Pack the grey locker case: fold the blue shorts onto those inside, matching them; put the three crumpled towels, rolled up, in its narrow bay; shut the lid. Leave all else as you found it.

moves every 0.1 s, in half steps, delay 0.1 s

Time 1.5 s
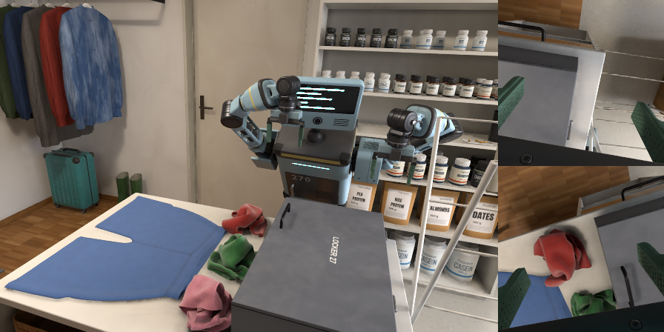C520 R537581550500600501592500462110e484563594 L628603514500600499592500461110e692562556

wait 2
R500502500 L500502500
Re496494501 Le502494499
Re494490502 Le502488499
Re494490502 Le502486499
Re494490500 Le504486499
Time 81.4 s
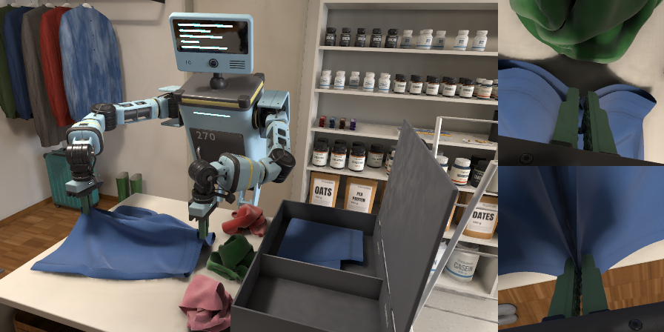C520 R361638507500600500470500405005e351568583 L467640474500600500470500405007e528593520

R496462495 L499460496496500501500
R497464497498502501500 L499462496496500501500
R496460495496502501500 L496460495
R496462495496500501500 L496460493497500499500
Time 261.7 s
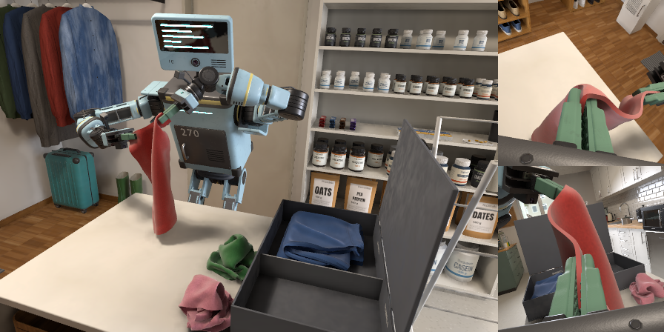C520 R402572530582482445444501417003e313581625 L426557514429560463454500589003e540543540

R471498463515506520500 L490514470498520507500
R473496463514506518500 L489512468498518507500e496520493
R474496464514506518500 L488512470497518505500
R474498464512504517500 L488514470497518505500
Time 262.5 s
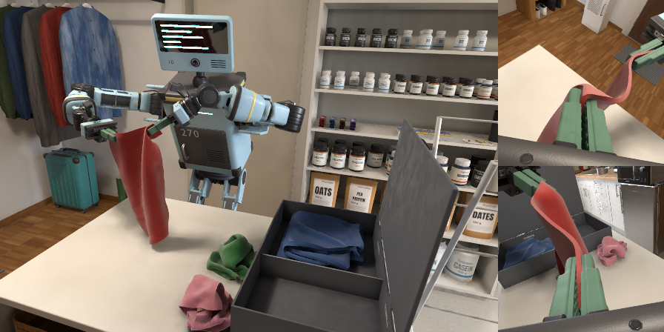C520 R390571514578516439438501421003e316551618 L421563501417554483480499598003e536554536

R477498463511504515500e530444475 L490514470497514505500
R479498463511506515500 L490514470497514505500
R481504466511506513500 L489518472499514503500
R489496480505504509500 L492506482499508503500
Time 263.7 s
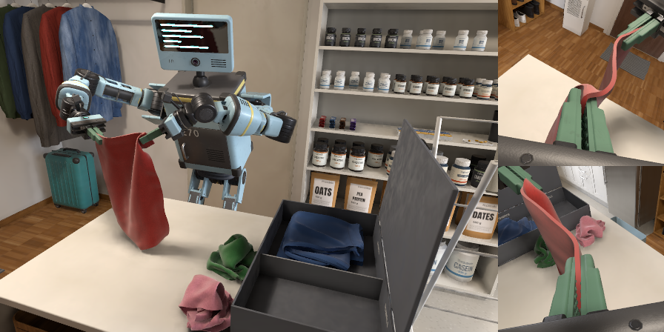C520 R383570503571534439435500424003e324537611 L418567492413550495494500600003e529561533

hold
hold
hold
hold
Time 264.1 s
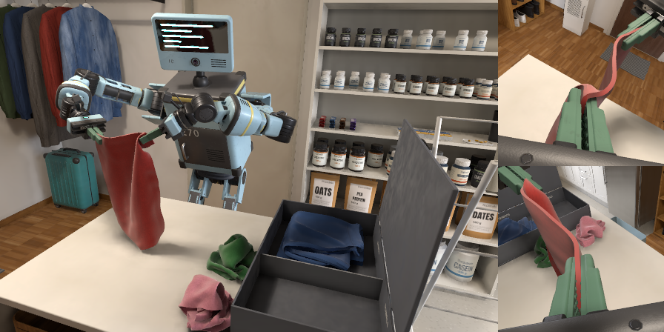C520 R383570503571534439435500424003e324537611 L418567492413550495494500600003e529561533

hold
hold
hold
hold
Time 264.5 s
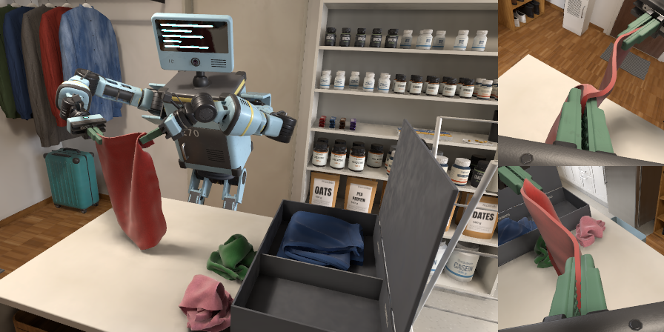C520 R383570504571534439435500424003e324537611 L418567492413550495494500600003e529561533

hold
hold
hold
hold
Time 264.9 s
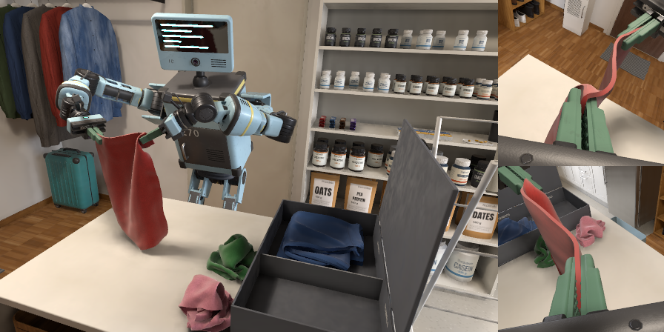C520 R383570504571534439435500424003e324537611 L418567492413550495494500600003e529561533

hold
hold
hold
hold
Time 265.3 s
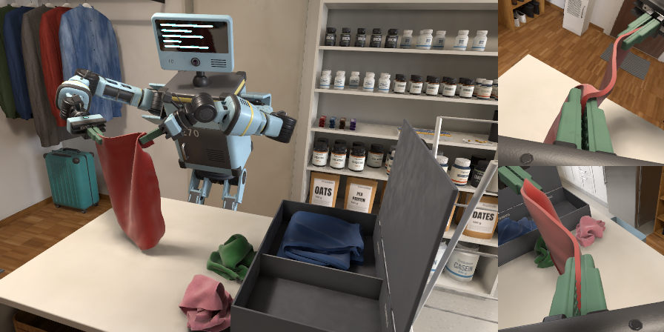C520 R383570504571534439435500424003e324537611 L418567492413550495494500600003e529561533

hold
hold
hold
hold
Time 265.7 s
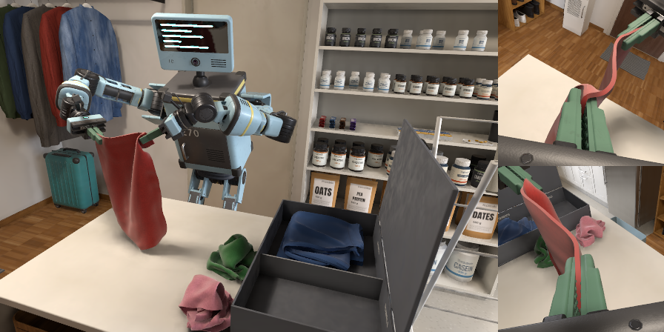C520 R383570504571534439435500424003e324537611 L418567492413550495494500600003e529561533

hold
hold
hold
hold
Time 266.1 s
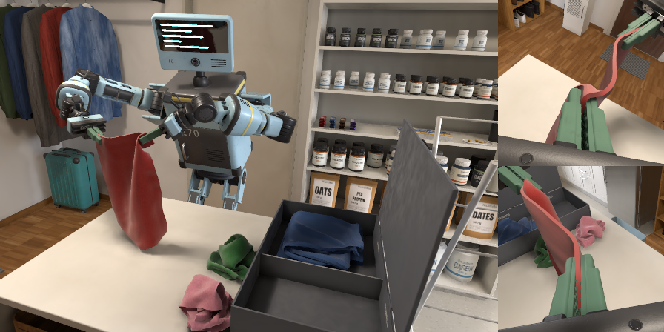C520 R383570504571534439435500424003e324537611 L418567492413550495494500600003e529561533

hold
hold
hold
hold
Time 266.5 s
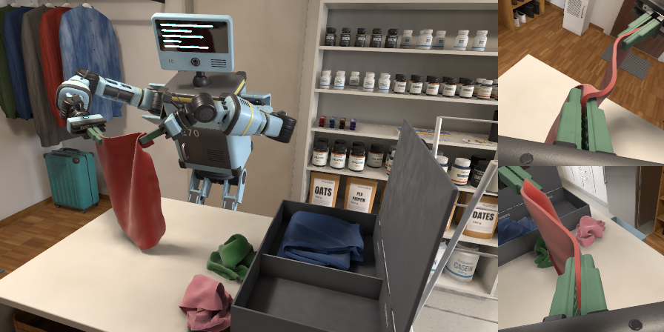C520 R383570504571534439435500424003e324537611 L418567492413550495494500600003e529561533

hold
hold
hold
hold
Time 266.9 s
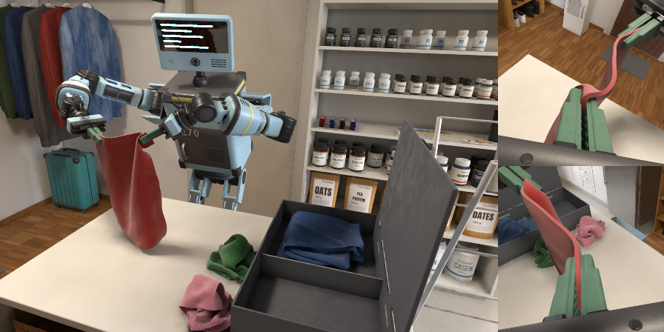C520 R383570504571534439435500424003e324537611 L418567492413550495494500600003e529561533

R504494511503498503500 L503502510500504506500
R509490520507494508500 L506506517500506513500
R510488524508494510500 L507506521501508515500
R512488523508496510500 L507506521501508516500
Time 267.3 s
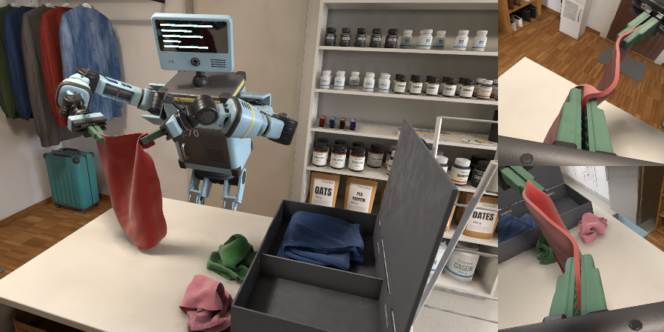C520 R384569506572537441436500423003e324535612 L418568494411546497496500600003e531564534

R511490526508494510500e508474510 L507506521501508516500
R513490525508494512500e507478508 L506508523501508516500
R513488525508494512500e507480508 L506508523502508518500
R513486525508494512500e507480508 L507508523500508519500
